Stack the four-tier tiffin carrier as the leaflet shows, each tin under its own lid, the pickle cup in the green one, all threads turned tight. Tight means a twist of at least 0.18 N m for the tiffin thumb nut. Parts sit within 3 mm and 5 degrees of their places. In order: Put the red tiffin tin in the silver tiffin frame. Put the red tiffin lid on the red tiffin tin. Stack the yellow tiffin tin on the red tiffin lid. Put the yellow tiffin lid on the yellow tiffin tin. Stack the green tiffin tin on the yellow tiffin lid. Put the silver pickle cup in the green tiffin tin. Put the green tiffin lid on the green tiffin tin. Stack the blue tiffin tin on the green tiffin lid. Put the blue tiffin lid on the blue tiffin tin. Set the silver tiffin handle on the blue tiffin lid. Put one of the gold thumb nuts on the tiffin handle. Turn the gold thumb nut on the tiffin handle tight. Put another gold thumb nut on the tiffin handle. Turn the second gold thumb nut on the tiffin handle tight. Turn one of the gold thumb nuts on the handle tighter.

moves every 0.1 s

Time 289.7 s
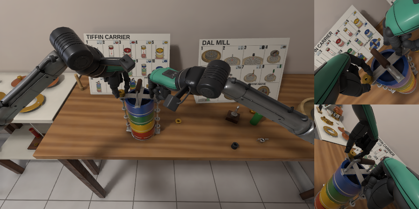C546 R498580339474593526434464566000t521544580i517551625m506544574r490540566l478538560e599567275 L470579341500600501475501403002t505464625i526438625m506457570r491459562l478460556e401568274 E500542

Ri500498499 Lt495497499i503501500
Lt494500499i504497500
Lt495501499i505495500
Lt499503499i501494500
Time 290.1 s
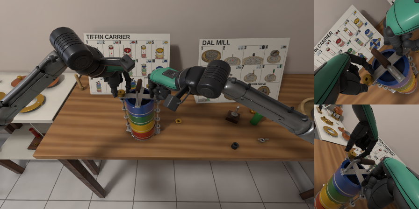C546 R498580339474593526434464566000t521544580i517551625m506544574r490540566l478538560e599567275 L470579341500600501475501403002t499464624i531437625m506457570r491459562l478460556e401568274 E500542

Lt507507500i493492500
Lt514508500i486492500
Lt516506500i485495500
Lt511501500i491501500
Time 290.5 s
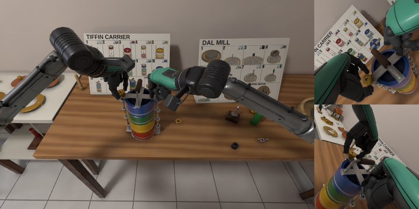C546 R498580339474593526434464566000t521544580i517551625m506544574r490540566l478538560e600567275 L470579341500600501475501403015t514472624i516427625m506457570r491459562l478460556e401568274 E500542

Lt505494499i497507500
Lt501489498i501512499
Ri500499499 Lt500488498i501513498
Ri500499499 Lt497491498i502512498
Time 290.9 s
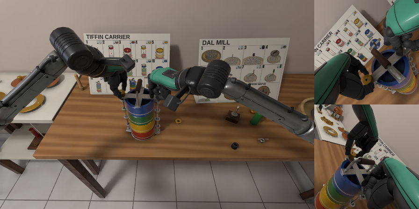C546 R498580339474593526434464566000t521544580i517551625m506544574r490540566l478538560e599567275 L470579341500600501475501403008t517466624i514431626m506457570r491459562l478460556e401568274 E500542

Ri500499499
Ri500499499 L500501501t495491497i504512497
Ri500499499 Lt495490498i505512497
Ri500499499 Lt495489498i506513497
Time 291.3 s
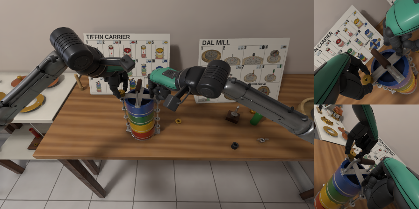C546 R498580339474593526434464566000t521544580i517551625m506544574r490540566l478538560e599567275 L470579341500600501475501403007t511466624i520432626m506457570r491459562l478460556e401568274 E500542

Ri500499499 Lt496488498i505513497
Ri500499499 Lt497487498i503513497
Ri500499499 Lt499487498i501512497
Ri500499499 Lt501487498i500511497
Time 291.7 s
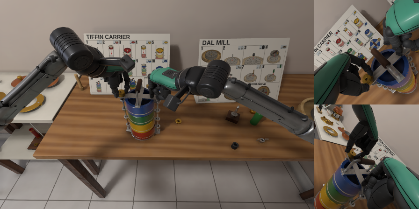C546 R498580339474593526434464566000t521544580i517551625m506544574r490540566l478538560e599567275 L470579341500600501475501403001t503463625i526438625m506457570r491459562l478460556e401568274 E500542

Lt496499500i504499500
Lt495502500i505496501
Lt498503500i503494501
Lt504506500i497493500
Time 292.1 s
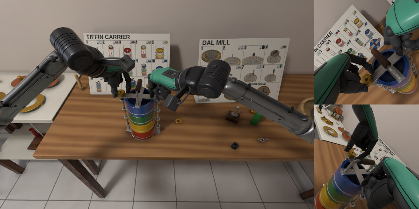C546 R498580339474593526434464566000t521544580i517551625m506544574r490540566l478538560e600567275 L470579341500600501475501403005t499465625i531434626m506456570r491459562l478460556e401568274 E500542

Lt512508500i489492500
Ri500499499 Lt516507500i485494500
Lt513503499i488498500
Lt507497498i495504499
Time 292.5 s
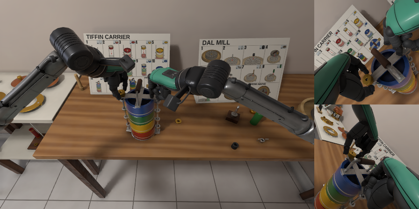C546 R498580339474593526434464566000t521544580i517551625m506544574r490540566l478538560e600567275 L470579341500600501475501403014t516471624i515428626m506456570r491459562l478460556e401568274 E500542

Lt502491498i499510499
Lt500488498i501513498
Ri500499499 Lt498491499i502512498
Lt497492498i502512497
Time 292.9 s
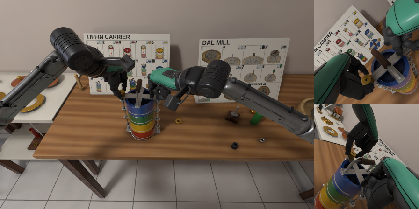C546 R498580339474593526434464566000t521544580i517551625m506544574r490540566l478538560e599567275 L470579341500600501475501403008t516466624i515430626m506457570r491459562l478460556e401568274 E500542

Lt496491497i503512497
Lt495491497i504513497
Lt494490498i505513497
Lt495488498i505514497
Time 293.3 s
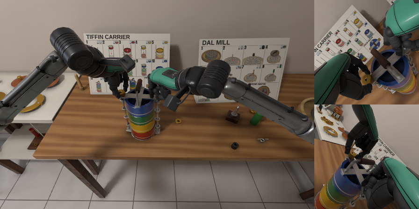C546 R498580339474593526434464566000t521544580i517551625m506544574r490540566l478538560e599567275 L470579341500600501475501403007t509466624i521433626m506457570r491459562l478460556e401568274 E500542

Lt496487498i504514497
Lt499486498i503513497
Lt501487498i501512497
Lt496498500i503500500
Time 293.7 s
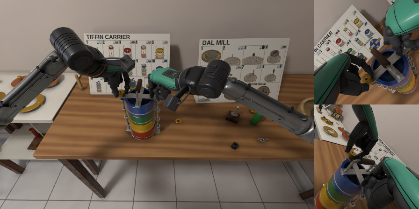C546 R498580339474593526434464566000t521544580i517551625m506544574r490540566l478538560e599567275 L470579341500600501475501403000t502462624i528439625m506457570r491459562l478460556e401568274 E500542

Lt495501500i504497500
Lt496502500i504496501
Lt501505499i499494500
Lt509507500i492492500
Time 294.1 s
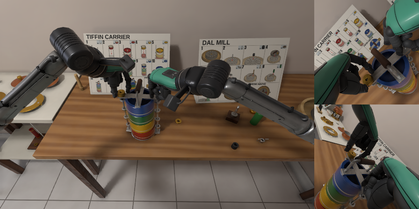C546 R498580339474593526434464566000t521544580i517551625m506544574r490540566l478538560e600567275 L470579341500600501475501403006t500466624i529433625m506456570r491459562l478460556e401568274 E500542

Lt515508500i486492500
Lt515506500i487495500
Lt509499499i492502500
Lt504492498i498508499
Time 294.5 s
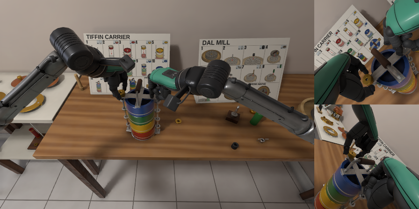C546 R498580339474593526434464566000t521544580i517551625m506544574r490540566l478538560e600567275 L470579341500600501475501403013t516471624i515428626m506457570r491459562l478460556e401568274 E500542

Lt501488497i501513498
Lt498490498i501513498
Li501512498
Lt497492498i503512497
Lt496491498i504512497
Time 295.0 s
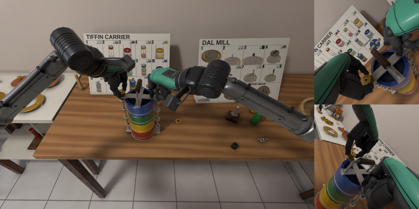C546 R498580339474593526434464566000t521544580i517551625m506544574r490540566l478538560e599567275 L470579341500600501475501403007t515466624i515431626m506457570r491459562l478460556e401568274 E500542

Lt495490498i505512497
Lt495489498i505513497
Lt495488498i504513497
Lt496487498i503513497
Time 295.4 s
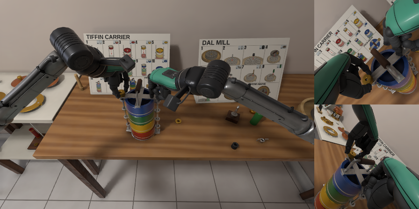C546 R498580339474593526434464566000t521544580i517551625m506544574r490540566l478538560e599567275 L470579341500600501475501403005t508465624i523435626m506457570r491459562l478460556e401568274 E500542

Lt498486498i501512497
Lt495497499i504502500
Lt495499499i505498500
Lt494501499i505496500
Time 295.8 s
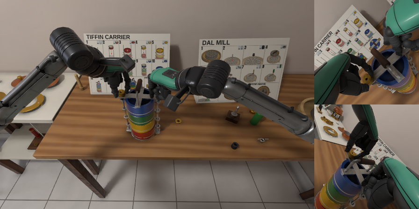C546 R498580339474593526434464566000t521544580i517551625m506544574r490540566l478538560e599567275 L470579341500600501475501403002t501464624i529438625m506457570r491459562l478460556e401568274 E500542

Ri500498499 Lt498503500i501495500
Lt506506500i495493500
Lt513508500i487493500
Lt516506500i485494500
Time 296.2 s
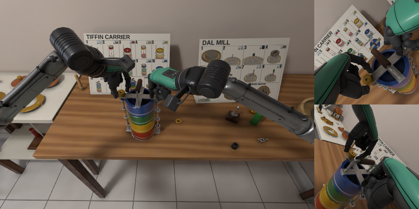C546 R498580339474593526434464566000t521544580i517551625m506544574r490540566l478538560e600567275 L470579341500600501475501403009t503467624i527431625m506457570r491459562l478460556e401568274 E500542

Lt512502500i490499500
Lt506495499i496505500
Lt502490498i500511499
Lt500488497i501513498
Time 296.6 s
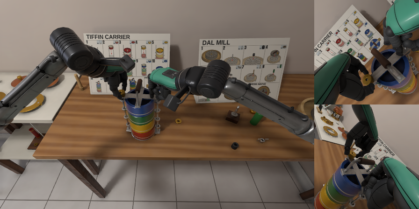C546 R498580339474593526434464566000t521544580i517551625m506544574r490540566l478538560e600567275 L470579341500600501475501403009t517467624i515430626m506457570r491459562l478460556e401568274 E500542

Lt498491498i502512498
Lt497492498
Ri500499499 L500501501t496491498i504512497
Lt495490498i505513497
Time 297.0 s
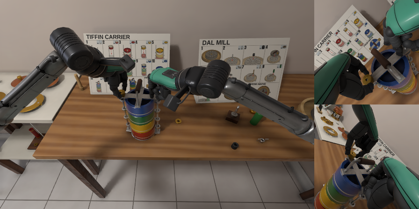C546 R498580339474593526434464566000t521544580i517551625m506544574r490540566l478538560e599567275 L470579341500600501475501403008t515467624i516431626m506457570r491459562l478460556e401568274 E500542

Lt495489498i505513497
Lt496488498i505513497
Lt497487498i503513497
Lt498487498i502513497
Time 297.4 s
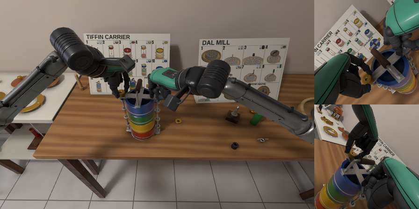C546 R498580339474593526434464566000t521544580i517551625m506544574r490540566l478538560e599567275 L470579341500600501475501403004t506465624i525436625m506457570r491459562l478460556e401568274 E500542

Lt500487498
Lt496499499i504500500
Lt495502500i505497501
Li504495501
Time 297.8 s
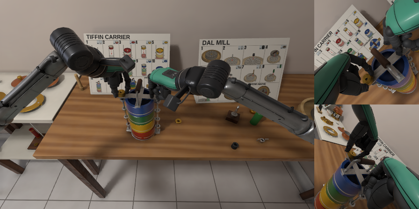C546 R498580339474593526434464566000t521544580i517551625m506544574r490540566l478538560e599567275 L470579341500600501475501403002t500464624i530438625m506457570r491459562l478460556e401568274 E500542

Lt502505500i498493500
Lt511507500i490492500
Lt516507500i485493500
Lt514504499i487497500
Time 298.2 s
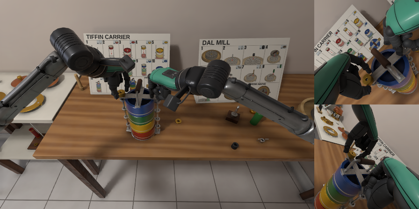C546 R498580339474593526434464566000t521544580i517551625m506544574r490540566l478538560e600567275 L470579341500600501475501403013t509470625i521428626m506457570r491459562l478460556e401568274 E500542

Lt508498499i493503499
Lt503492498i499509498
Lt501488498i502513498
Lt498490498i502513498
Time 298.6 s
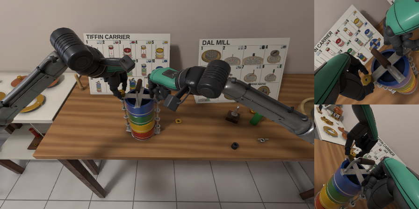C546 R498580339474593526434464566000t521544580i517551625m506544574r490540566l478538560e599567275 L470579341500600501475501403008t517466623i515430625m506457570r491459562l478460556e401568274 E500542

Lt497492498
Lt496492498i502512498
Lt496491498i504512497
Lt495490498i505513497
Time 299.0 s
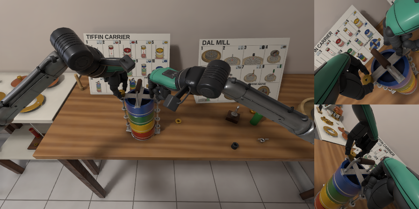C546 R498580339474593526434464566000t521544580i517551625m506544574r490540566l478538560e599567275 L470579341500600501475501403007t514466624i517431626m506457570r491459562l478460556e401568274 E500542

Lt494489498i505513497
Lt494487498i504513497
Lt496487498i503513497
Lt498486497i502512497
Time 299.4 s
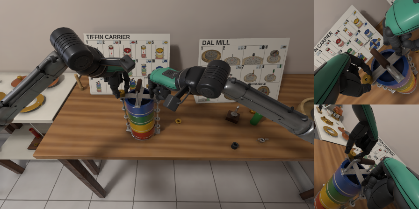C546 R498580339474593526434464566000t521544580i517551625m506544574r490540566l478538560e599567275 L470579341500600501475501403004t508465625i524436625m506457570r491459562l478460556e401568274 E500542

Lt494497499i504501500
Lt493500499i505497500
Lt493501499i504496500
Lt499503499i500494500
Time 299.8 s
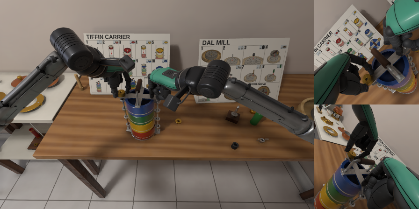C546 R498580339474593526434464566000t521544580i517551625m506544574r490540566l478538560e600567275 L470579341500600501475501403003t500464625i530437625m506457570r491459562l478460556e401568274 E500542

R502512501 Lt507507500i493493501
Lt514508500i486492500
R502511501 Lt516506500i486495500
Lt510500500i491500500
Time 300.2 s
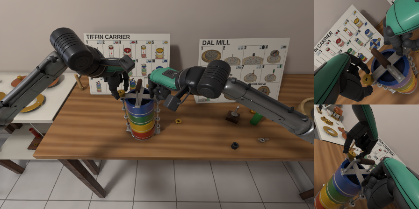C546 R498580339474593526434464566000t521544580i517551625m506544574r490540566l478538560e600567275 L470579341500600501475501403015t512472624i518427625m506457570r491459562l478460556e401568274 E500542

Lt505494499i497507500
Lt501488498i501512499
Lt501488498i502513498
Lt498492498i502512497
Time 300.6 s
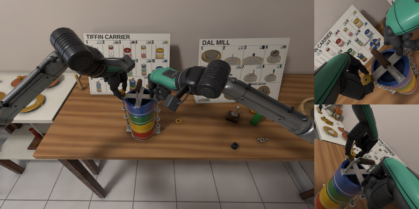C546 R498580339474593526434464566000t521544580i517551625m506544574r490540566l478538560e600567275 L470579341500600501475501403008t517466624i515431626m506457570r491459562l478460556e401568274 E500542

Lt497492498i502512497
Lt495491497i503512497
Lt495490497i505513497
Lt494489498i505513497
Lt494488498i505513497
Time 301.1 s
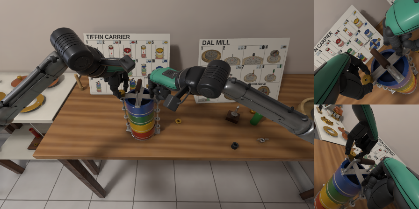C546 R498580339474593526434464566000t521544580i517551625m506544574r490540566l478538560e599567275 L470579341500600501475501403006t513466624i520432626m506457570r491459562l478460556e401568274 E500542

Lt495487498i503513497
Li502512497
Lt498487497i500511497
Lt492499499i504499500
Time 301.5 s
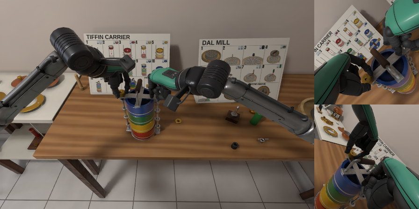C546 R498580339474593526434464566000t521544580i517551625m506544574r490540566l478538560e599567275 L470579341500600501475501403002t507464625i527438625m506457570r491459562l478460556e401568274 E500542

Lt491501499i505496501
Lt494502499i503494500
Lt503505499i497493500
R502512501 Lt512508500i489492500
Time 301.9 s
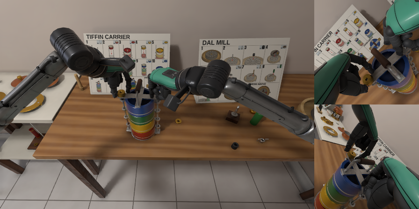C546 R498580339474593526434464566000t521544580i517551625m506544574r490540566l478538560e600567275 L470579341500600501475501403006t500466624i530433625m506457570r491459562l478460556e401568274 E500542

Lt516507500i485494500
R502511501 Lt513503500i488498500
Lt507497499i495504500
Lt502490498i499510499
